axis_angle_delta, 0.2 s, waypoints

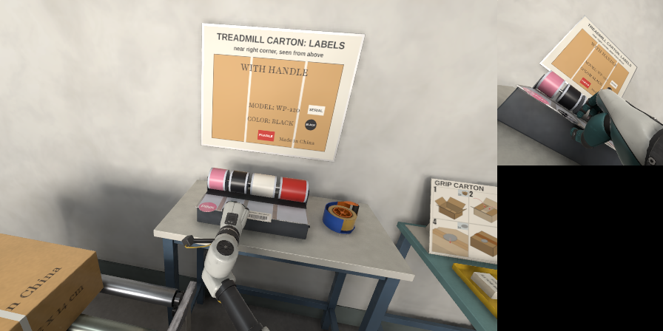R 627 -495 82, 53 -65 -55, 35 -42 84, 11, tips 15 28 125, 16 65 125, 7 43 74, -10 40 66, -22 39 60. Base. Head -42 16. Camera 129 -67 526, 67 -64 -37, -66 -74 8

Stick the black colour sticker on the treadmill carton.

position: 0.2 -0.2 0.1; rotation: -0.48 -0.86 0.16 0.1; gripper: 1.2; thumb: 0.0 -0.1 0.0; index: 0.0 0.0 0.0; middle: 0.0 0.0 -0.1; ring: 0.0 0.0 0.0; little: 0.0 0.0 0.0
base: 0.0 0.0 0.0
head: -0.1 0.0
